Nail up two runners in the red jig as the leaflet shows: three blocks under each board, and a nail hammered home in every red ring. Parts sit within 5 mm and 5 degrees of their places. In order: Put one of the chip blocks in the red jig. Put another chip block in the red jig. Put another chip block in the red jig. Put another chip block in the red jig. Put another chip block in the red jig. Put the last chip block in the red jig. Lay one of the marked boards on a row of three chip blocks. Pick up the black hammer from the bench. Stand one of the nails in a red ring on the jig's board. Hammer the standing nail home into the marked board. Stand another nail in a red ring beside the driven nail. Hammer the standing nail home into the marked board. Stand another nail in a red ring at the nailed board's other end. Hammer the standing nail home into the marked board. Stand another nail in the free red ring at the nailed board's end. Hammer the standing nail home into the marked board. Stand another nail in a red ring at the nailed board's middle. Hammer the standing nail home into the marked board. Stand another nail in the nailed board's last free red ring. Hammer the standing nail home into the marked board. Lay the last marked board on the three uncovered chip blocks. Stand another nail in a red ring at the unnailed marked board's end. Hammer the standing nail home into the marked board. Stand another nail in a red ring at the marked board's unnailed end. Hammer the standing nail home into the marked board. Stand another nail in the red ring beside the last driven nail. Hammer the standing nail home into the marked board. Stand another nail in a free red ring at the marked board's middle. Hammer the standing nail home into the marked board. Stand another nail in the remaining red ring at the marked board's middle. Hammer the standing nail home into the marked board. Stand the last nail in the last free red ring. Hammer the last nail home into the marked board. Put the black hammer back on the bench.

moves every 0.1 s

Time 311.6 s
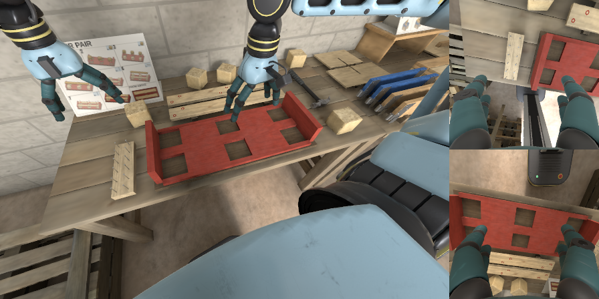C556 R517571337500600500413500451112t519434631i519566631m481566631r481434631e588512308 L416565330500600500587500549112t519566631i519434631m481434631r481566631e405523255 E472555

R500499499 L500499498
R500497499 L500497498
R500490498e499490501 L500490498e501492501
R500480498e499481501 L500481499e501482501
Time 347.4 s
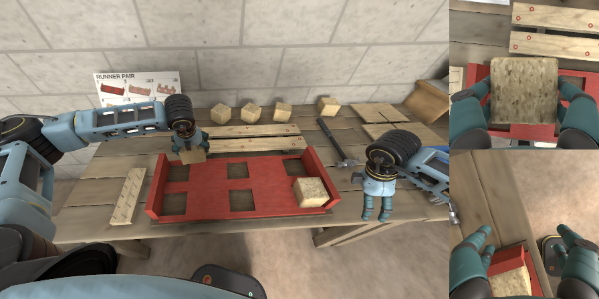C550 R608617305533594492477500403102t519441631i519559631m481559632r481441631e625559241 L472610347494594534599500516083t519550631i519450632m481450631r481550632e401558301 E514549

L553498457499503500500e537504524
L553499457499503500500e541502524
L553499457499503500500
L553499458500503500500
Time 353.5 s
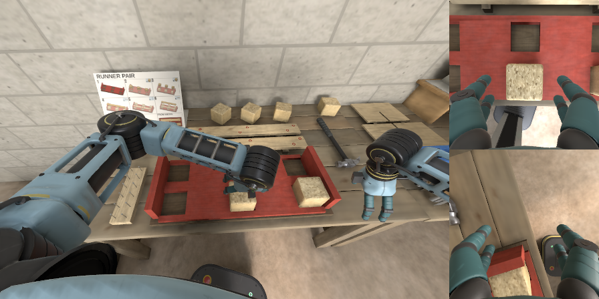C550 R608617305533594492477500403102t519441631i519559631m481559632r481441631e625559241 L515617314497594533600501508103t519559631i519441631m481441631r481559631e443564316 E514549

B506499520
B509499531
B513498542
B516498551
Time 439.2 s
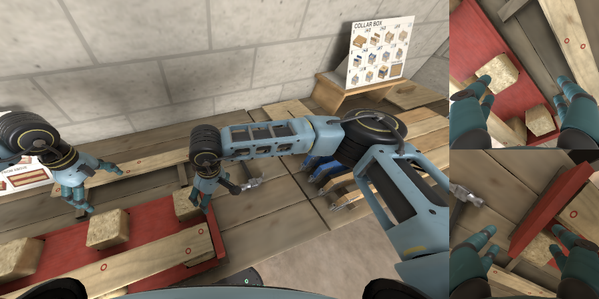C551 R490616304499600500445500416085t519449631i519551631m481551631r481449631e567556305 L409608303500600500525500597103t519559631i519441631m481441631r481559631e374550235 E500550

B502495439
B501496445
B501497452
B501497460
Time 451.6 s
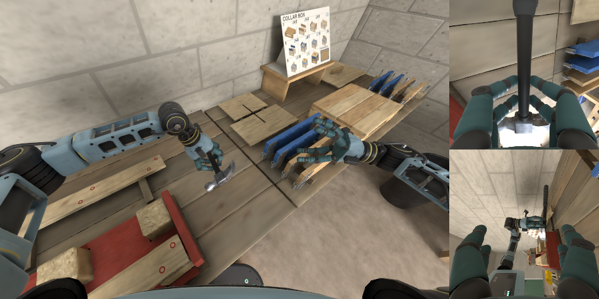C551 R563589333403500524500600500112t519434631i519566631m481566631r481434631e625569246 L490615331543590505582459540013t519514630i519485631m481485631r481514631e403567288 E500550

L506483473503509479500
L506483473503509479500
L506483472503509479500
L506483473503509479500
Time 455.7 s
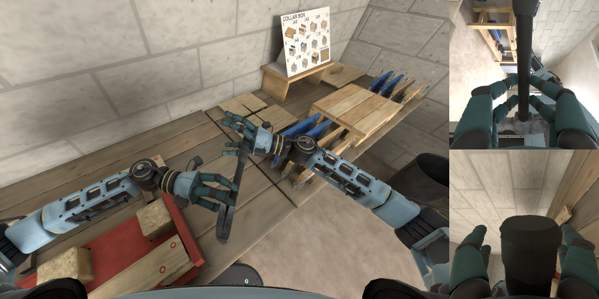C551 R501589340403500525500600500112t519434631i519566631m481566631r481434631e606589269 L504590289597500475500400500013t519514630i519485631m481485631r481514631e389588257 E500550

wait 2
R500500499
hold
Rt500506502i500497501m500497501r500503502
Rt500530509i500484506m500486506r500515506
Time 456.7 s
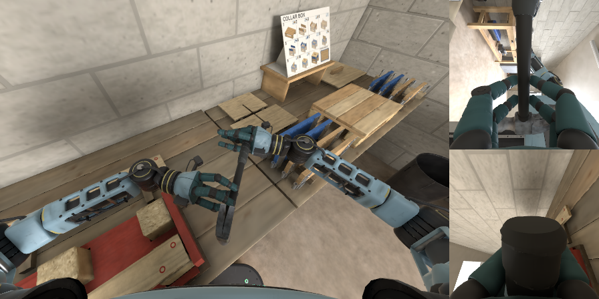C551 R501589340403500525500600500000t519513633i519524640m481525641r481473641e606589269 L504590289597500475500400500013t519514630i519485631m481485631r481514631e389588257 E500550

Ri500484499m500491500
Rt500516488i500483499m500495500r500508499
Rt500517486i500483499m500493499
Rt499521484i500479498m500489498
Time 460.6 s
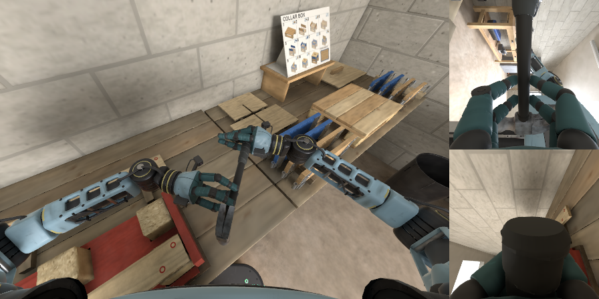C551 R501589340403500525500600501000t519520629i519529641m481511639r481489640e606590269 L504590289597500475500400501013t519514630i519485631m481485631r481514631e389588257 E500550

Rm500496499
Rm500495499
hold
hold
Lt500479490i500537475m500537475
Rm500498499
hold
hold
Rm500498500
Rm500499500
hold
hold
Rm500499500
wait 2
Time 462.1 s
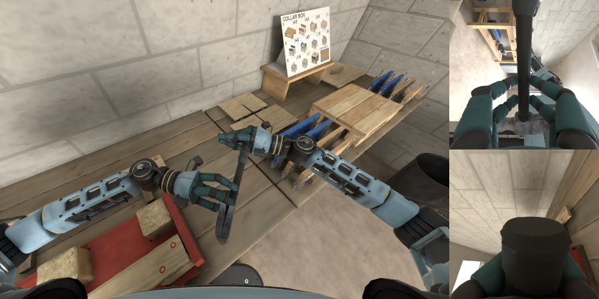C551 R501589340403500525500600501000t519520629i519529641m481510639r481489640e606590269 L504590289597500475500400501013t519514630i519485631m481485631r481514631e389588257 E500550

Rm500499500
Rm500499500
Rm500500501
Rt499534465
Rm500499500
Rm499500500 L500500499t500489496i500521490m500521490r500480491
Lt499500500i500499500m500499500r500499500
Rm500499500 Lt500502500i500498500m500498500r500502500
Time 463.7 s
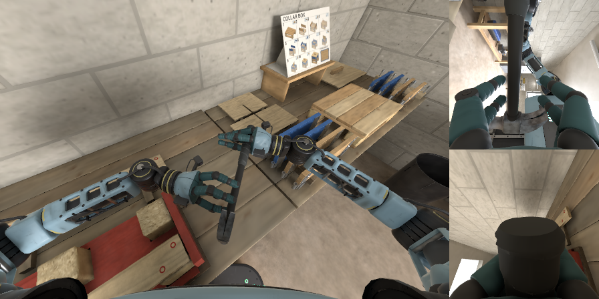C551 R501590340403499525500600504000t518520629i519529641m481516641r481489640e606591269 L504590289597500475500400500051t518532631i519465631m481462630r481532631e389589257 E500550

Rm500487497 L486506502m500505500
L474507507t500488500i500511500m500511500r500488500
Rm500489498 L462505511499499501500i500512500m500512500
Rm500490498 L463502516497497504500t500488500i500512500m500512500r500488500
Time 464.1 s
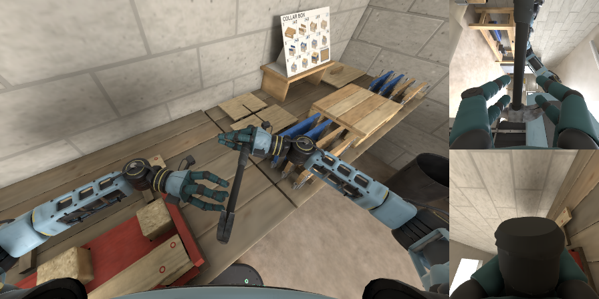C551 R501589340403499525500600504000t518520629i519529641m481511640r481489640e606591269 L496592292597500476500400501033t518523631i519474631m481471631r481524631e386586254 E500550

L475500519493494508500t500495500i500512500m500511500
L490499521489492512500t500496500i500505500m500511500r500495500
Rt500534465 L500499521487491514500t500496500i500505500m500504500r500495500
L503499521486490514500i500503500m500504500
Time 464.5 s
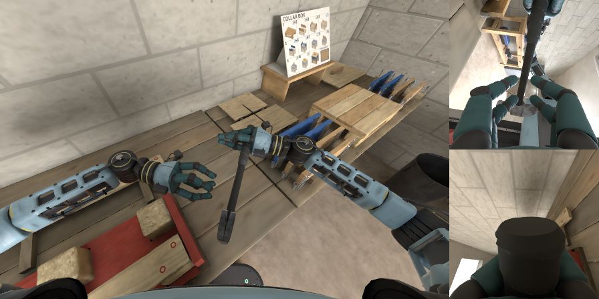C551 R501589340403499525500600504000t518520629i519529641m481512640r481489640e606591269 L490592299598510483512402513017t518517631i519483631m481483631r481517631e383580254 E500550

L503499521486490515500t500495498i500510497m500507497r500492497
L503498522486489515500t500499500i500501500m500502500r500499500
L503498522487489515500t500495499i500508497m500507498r500493498
Rm500489497 L503499522487489515500t500502501i500498501m500497501r500503501
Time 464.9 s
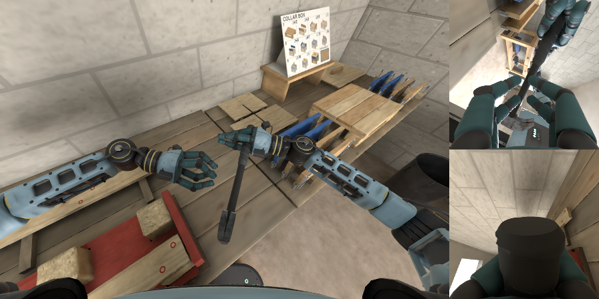C551 R501589340403499525500600504000t519520629i519529641m481512640r481489640e606591269 L491592307597525492526409532008t518513630i519488630m481487630r481512630e383576258 E500550

L503499522487490515500t500502501i500497501m500498501r500503501
Rm500489497 L503499521486490515500
L504498521486490515500m500499501
Rm500491497 L504498522486489515500
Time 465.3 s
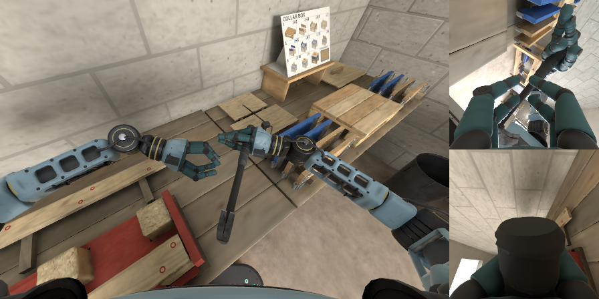C551 R501589340403499525500600504000t519520629i519529641m481508639r481489640e606591269 L492593315591541497536422550012t518515631i519486631m481485631r481514631e385572265 E500550

L504498522487489515500
R503496500494500500500m500491497 L503499522487489515500
R506492503493499500500m500492498e506487507 L503499522487490515500
R513484509490499501500 L504499522487490515500e518485528
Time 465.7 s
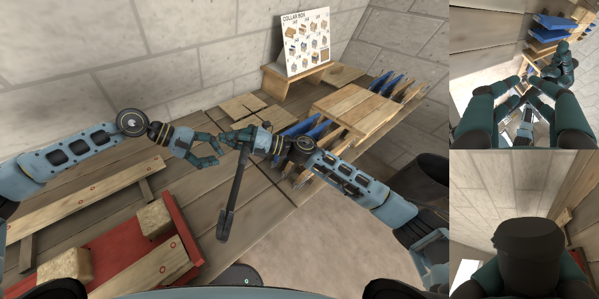C551 R501589340403499525500600503000t519520629i519529641m481506638r481489640e606590269 L493593324583556500541438567012t518515631i519486631m481485631r481514631e389569274 E500550

R520475516488498501500 L504499522487490515500
R527467522484498502500 L504499522487489515500
R530462524481497502500m500492498 L504499522486489515500
R532460525480497503500 L504498522487489515500
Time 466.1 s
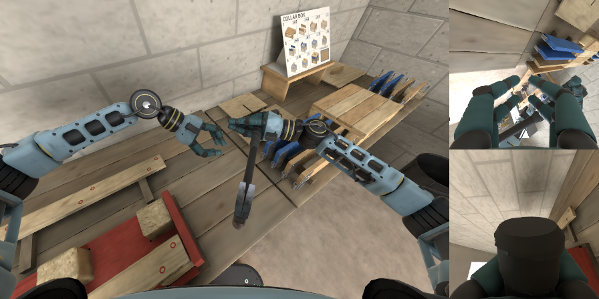C551 R509579347403500523498600491000t519520629i519529641m481507638r481489640e609583273 L494593332572570499541459581012t518515631i519486631m481485631r481514631e396564283 E500550

R531460526482497503500m500492499 L504498522487490515500
R531461526483498503500m500493499 L504499522487490515500
R531461526483498502500m500494499 L504499523486490515500
R526467520486498502500m500495499 L504499523487490515500
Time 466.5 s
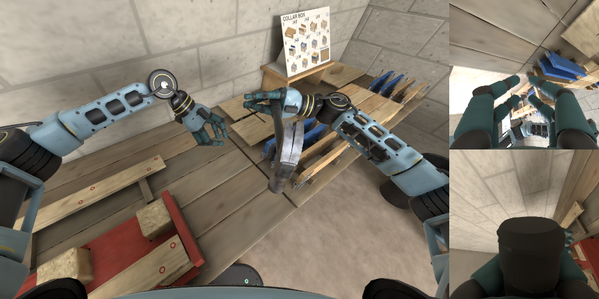C551 R520566357402500519495597474000t519520629i519529641m481511640r481489640e609575278 L495594340559581493536481591012t518515631i519486631m481485631r481514631e406559292 E500550

R515479511490499501500m500491498 L504499522487490515500
L503499517490492513500
L501499509494495508500
R498498498495501499500t501534465
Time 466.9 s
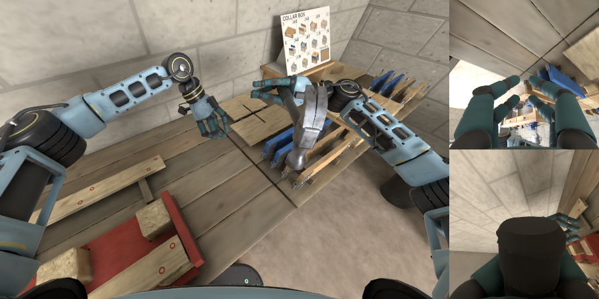C551 R524561360402499518494595469000t519520629i519529641m481512640r481489640e608573279 L495594347547587486529499596012t518515631i519486631m481485631r481514631e417554298 E500550

hold
Rm500489497
R499499499
Rt500534465m500491498e500494503
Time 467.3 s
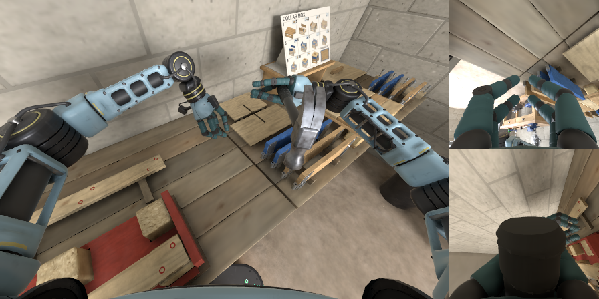C551 R524561360402500519494595469000t519520629i519529641m481509639r481489640e608573280 L495594347546588487528500596012t518515631i519486631m481485631r481514631e418554298 E500550

R499499498495500499500m500494498e504484503
R499498498e507475503
Rt499534465m500493498e507471504
Rm500492498e506469504
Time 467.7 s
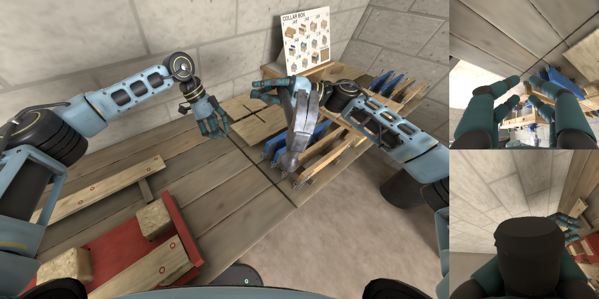C551 R524561360402500518494595469000t519520629i519529641m481510639r481489640e610567280 L495594347546588487528499596012t518515631i519486631m481485631r481514631e417554298 E500550

Rm500494499e504471504
Re502471505
Rm500493499e501474504
Rm500491498
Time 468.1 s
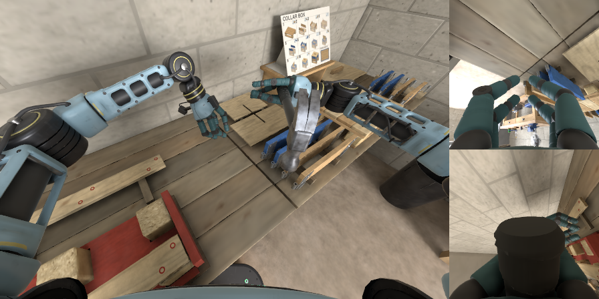C551 R524561360402500519494595469000t518520629i519529641m481512640r481489640e612558280 L495594347546588487528499596012t518515631i519486631m481485631r481514631e417554298 E500550

Rm500491498
Rm500490498
hold
hold
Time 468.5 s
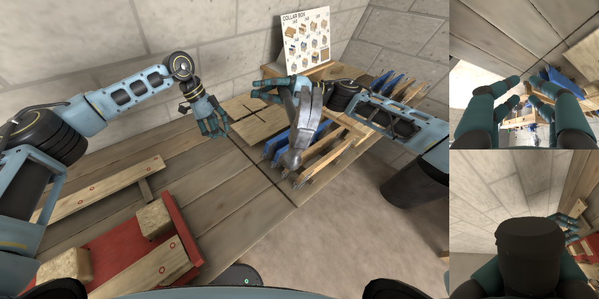C551 R524561360402500519494595469000t518520629i519529641m481512640r481489640e612556280 L495593347547588487528499596012t518515631i519486631m481485631r481514631e417554298 E500550

B500501501
Rm500489497 B498505504
B496511510
B493519518
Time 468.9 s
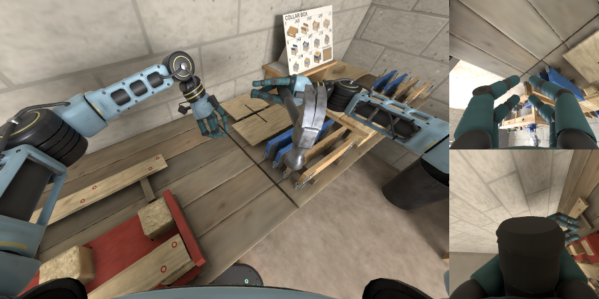C551 R524561360402500519494595468000t518520629i519529641m481509639r481489640e611556280 L495593347546588487528500596012t518515631i519486631m481485631r481514631e416554298 E500550

Rm500492498 B491526525
B488533532
R497498498m500493498 B485540538
B482546543
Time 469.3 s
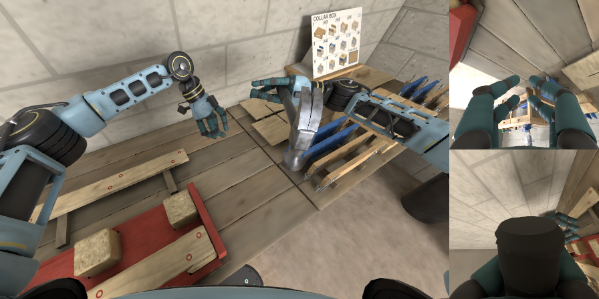C551 R524561360402500518494595469000t518520629i519529641m481509639r481489640e611556280 L495593347546588487528500596012t518515631i519486631m481485631r481514631e416554298 E500550

B480551548
Rm500495499 B478555553
B476559557
B475563560
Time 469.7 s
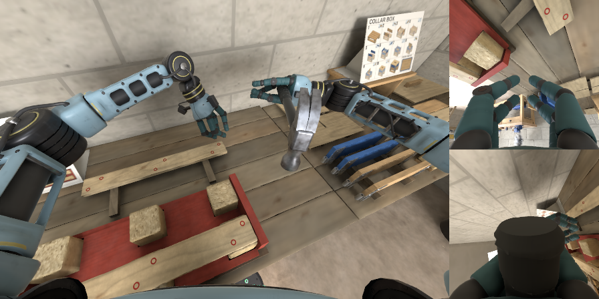C551 R524561360402500518494595469000t518520629i519529641m481509639r481489640e612556280 L495593347546588487528499596012t518515631i519486631m481485631r481514631e417554298 E500550

B474566563
Rm500492498 B472568565
R499498497495500500500 B471569567
B471569567
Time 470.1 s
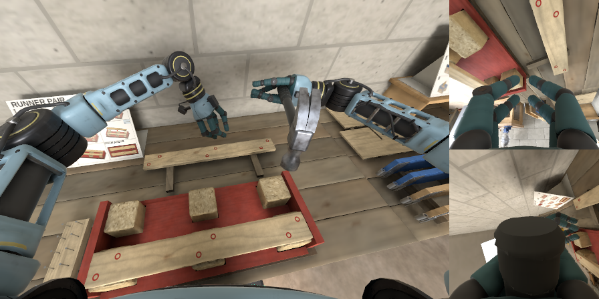C551 R524561360402500518494595468000t518520629i519529641m481509639r481489640e612556280 L495593347547587487528500596012t518515631i519486631m481485631r481514631e417554297 E500550

B472569567
R500498498t500534465m500492499 B472568565
B473566563
Rm500494499 B474563561
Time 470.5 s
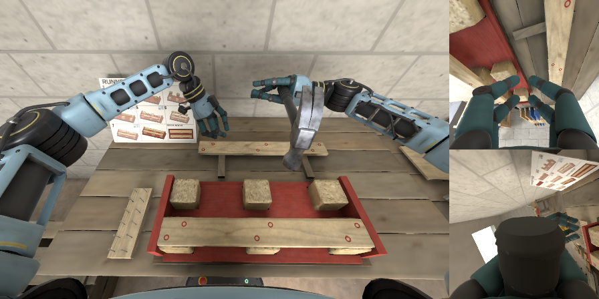C551 R524561360402500519494595468000t519520629i519529641m481511640r481489640e613556280 L495593347547587487528499596012t518515631i519486631m481485631r481514631e418554298 E500550

Rm500494499 B476560558
B478556554
B480551549
Rm500493499 B482545543
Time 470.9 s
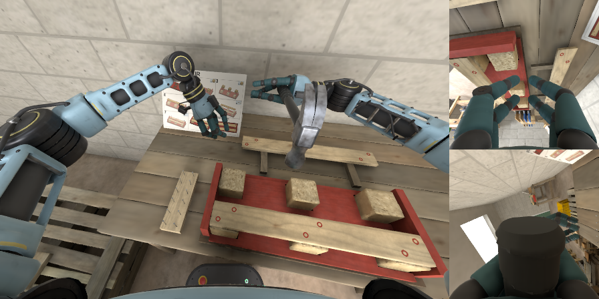C551 R524561360402500519494595468000t519520629i519529641m481513640r481489640e613556280 L496593347547587487528499596012t518515631i519486631m481485631r481514631e418554298 E500550

B485540538
B488534532
Rm500491498 B490527526
B493520519
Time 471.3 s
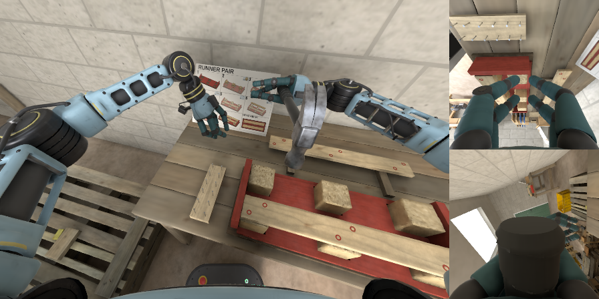C551 R524561360402500519494595468000t519520629i519529641m481514640r481489640e613556281 L496593347547587487528499596012t518515631i519486631m481485631r481514631e419554298 E500550

B496512512
Rm500489497
Rm500488497
hold
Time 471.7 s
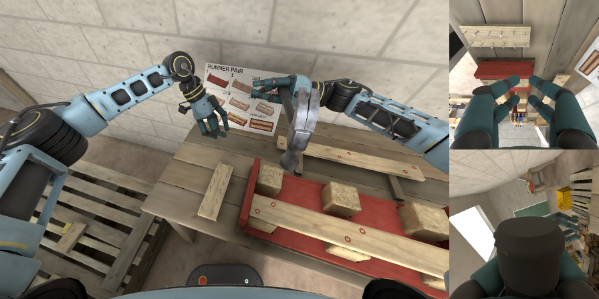C551 R524561360402500519494595468000t519520629i519529641m481510639r481489640e612556281 L496593347547587487528499596012t518515631i519486631m481485631r481514631e418554298 E500550

hold
hold
hold
R498500498 L498501498
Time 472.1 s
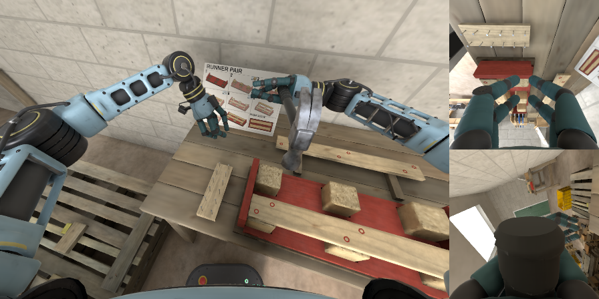C551 R524561360402500518494595468000t519520629i519529641m481509639r481489640e612556280 L495593347547588487528499596012t518515631i519486631m481485631r481514631e418554298 E500550

R500506499e498508502 L500508498e502509501
R500516499e498517502 L500517499e502518501
R499525498e498525502 L499526499e502526501
R498529498e498526502 L499529499e502528501
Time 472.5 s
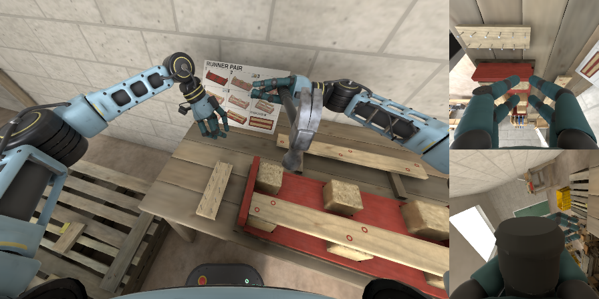C551 R524561360402500519494595468000t519520629i519529641m481509639r481489640e612557281 L495594347546588487528499596012t518515631i519486631m481485631r481514631e417554298 E500550

R498527498m500492499e498524502 L499528498e501526501
R499525498e498523502 L499526498e501526501
R499523498e499523502 L499524498e502526501
R500521498m500492498e499522502 L499521498e502526501
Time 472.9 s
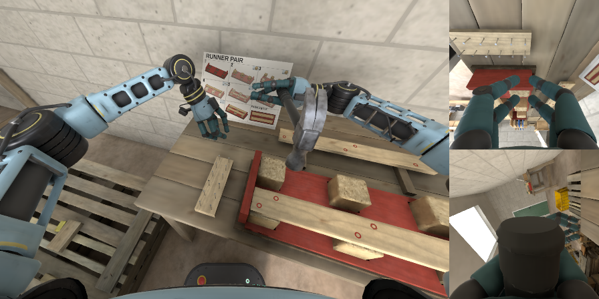C551 R524562360402500519494595468000t519520629i519529641m481511640r481489640e612557280 L495595347547588487528499596012t518515631i519486631m481485631r481514631e417555298 E500550

R499514499e499517502 L499515498e502521501
R499506499e499510501 L499507499
Re499502501
Re499497501
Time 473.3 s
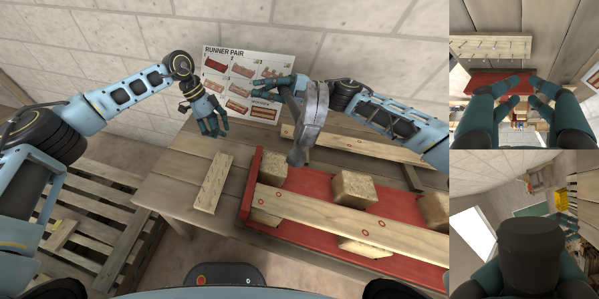C551 R524561360402500519494595468000t519520629i519529641m481512640r481489640e612557280 L495593347547588487528499596012t518515631i519486631m481485631r481514631e417554298 E500550

Rm500490498
hold
hold
R496500501 L491511503
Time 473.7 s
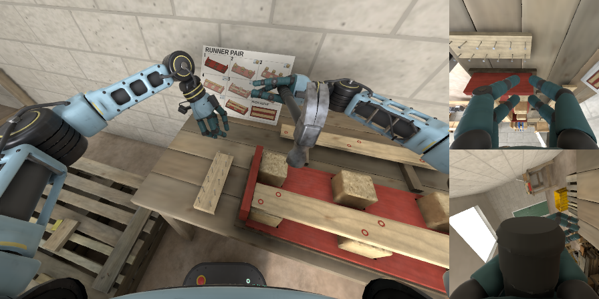C551 R524561360402500519494595468000t519520629i519529641m481512640r481489640e612557280 L495593347547588487528499596012t518515631i519486631m481485631r481514631e418554298 E500550

R493500502 L484520506500501500500
R493500502496500498500m500489497 L484519506
R495499501 L490511503
R499498499496501499500m500491497 L497502499500500500500
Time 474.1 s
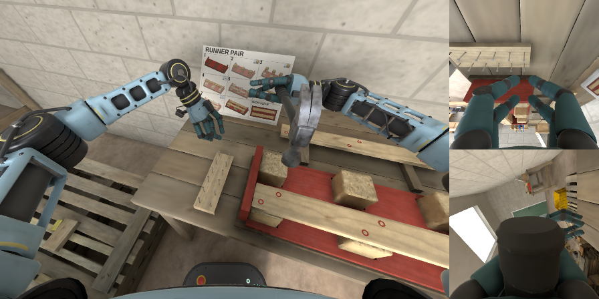C551 R523561361402500518494595469000t519520629i519529641m481509639r481489640e611557282 L491599349547587486529500596012t518515631i519486631m481485631r481514631e417556298 E500550

R500498498m500490497
Rm500490497 L500499498
Rm500492498
hold
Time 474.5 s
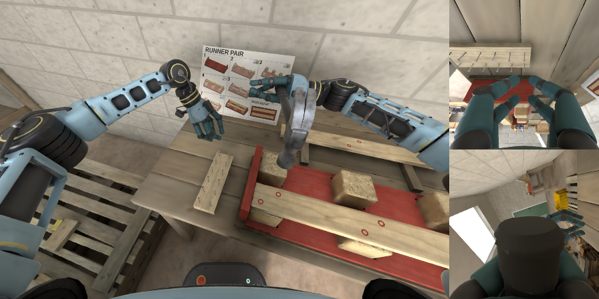C551 R523561361402500519494595469000t519520629i519529641m481507638r481489640e611557282 L491599349546587486529500596012t518515631i519486631m481485631r481514631e416556298 E500550

hold
hold
Rm500493499 L499499498
L499500498
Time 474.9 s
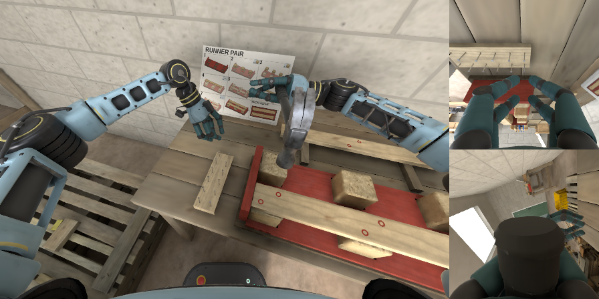C551 R523561361402500519494595469000t519520629i519529641m481510639r481489640e611557282 L491599349546588486529500596012t518515631i519486631m481485631r481514631e416556298 E500550

Rm500493498 L498506499
L497515499
L495530500
Rm500491498 L494542500
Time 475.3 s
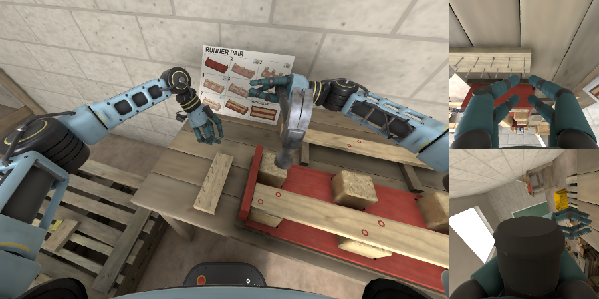C551 R523561361402500519494595469000t519520629i519529641m481508639r481489640e611557282 L490606350546587486529500596012t518515631i519486631m481485631r481514631e416558297 E500550

Rm500493499 L494545500500499500500
L495542500
L497534499
Rm500492498 L498527499
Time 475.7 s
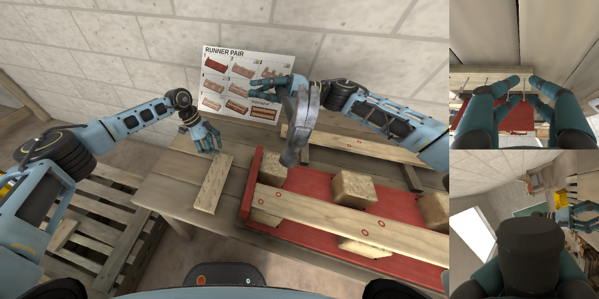C551 R523561361402500519494595469000t519520629i519529641m481512640r481489640e611557282 L489620350546587486529500596012t518515631i519486631m481485631r481514631e417565297 E500550

Rm500489497 L499523498
L499521498
L499515499
hold
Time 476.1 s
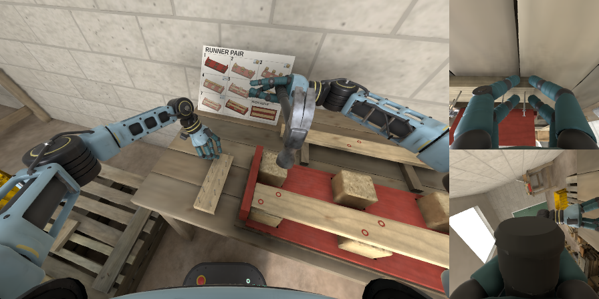C551 R523561361402500519494595469000t519520629i519529641m481508639r481489640e611557282 L489627350546587486529500596012t518515631i519486631m481485631r481514631e418568296 E500550

hold
hold
Rm500494499
hold
hold
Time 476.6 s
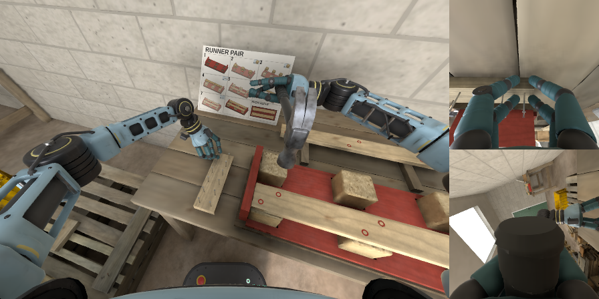C551 R523561361402500519494595469000t519520629i519529641m481511640r481489640e611557282 L489627350546587486528500596012t518515631i519486631m481485631r481514631e418568296 E500550

L499498498
hold
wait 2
L500499499
Rm500490498
